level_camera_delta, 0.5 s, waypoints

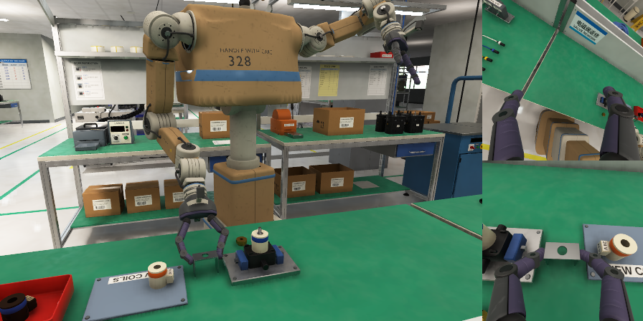R -85 379 598, 21 65 -73, -96 0 -28, 48, tips 0 -34 145, 0 31 146. L 507 -36 934, 10 77 -63, -73 -37 -57, 126, tips 0 75 146, 0 -74 147. Base. Camera 419, 0 25 97, 100 0 0

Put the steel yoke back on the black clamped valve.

R505420501500501500485t500519496i500472492 L500500500500500500500 B500500500
